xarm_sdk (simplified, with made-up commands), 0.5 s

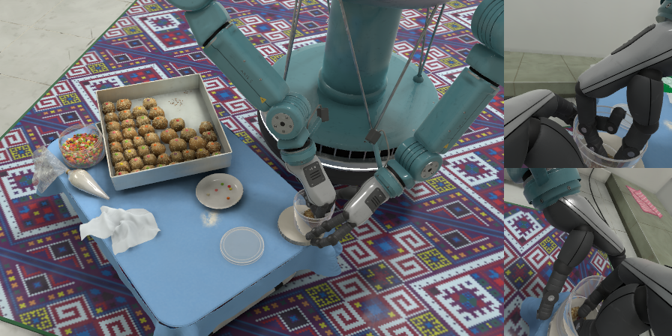R 422 -14 50, -21 -8 -97, 67 72 -20, 0, tips 15 36 124, 16 58 125, 6 43 73. L 436 2 43, -2 -76 -65, -100 3 0, 96, tips 15 9 124, 21 -103 125, 4 -103 125. Camera 1102 39 851, -67 -18 -72, -28 96 2
right.set_servo_cartesian([421.9, -14.2, 50.1, -168.1, -5.7, 135.8])
right.set_gripper_position(0)
right.move_thumb(15.0, 36.3, 124.4)
right.move_index(16.1, 57.8, 125.4)
right.move_middle(6.2, 43.1, 72.8)
left.set_servo_cartesian([436.2, 2.2, 42.8, -179.6, -49.6, -91.9])
left.set_gripper_position(850)
left.move_thumb(15.2, 9.4, 123.6)
left.move_index(21.4, -102.8, 125.2)
left.move_middle(3.7, -103.1, 125.4)

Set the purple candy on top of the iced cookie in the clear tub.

right.set_servo_cartesian([421.8, -14.2, 49.9, -168.1, -5.8, 135.8])
right.set_gripper_position(114)
right.move_thumb(17.4, 23.6, 125.5)
right.move_index(16.0, 57.4, 125.4)
right.move_middle(6.0, 45.4, 75.5)
left.set_servo_cartesian([435.9, -6.1, 42.7, -179.6, -49.6, -91.9])
left.move_thumb(15.4, 9.5, 123.6)
left.move_index(21.3, -102.8, 125.2)
left.move_middle(3.7, -103.3, 125.4)
